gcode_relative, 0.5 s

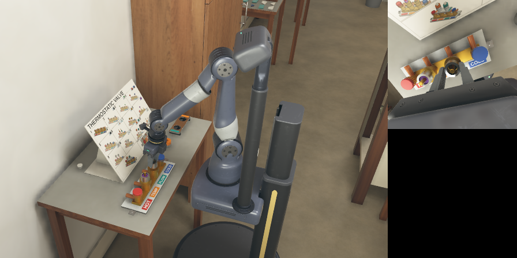R 348 110 100, 15 -2 -99, -14 -99 0, 34. Base. Camera -205 1280 1218, 25 -77 -59, -95 -32 3

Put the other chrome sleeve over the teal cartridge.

G91 G1 X-0.5 Y-0.4 Z-6.6 A0.0 B0.0 C0.0 S26.0
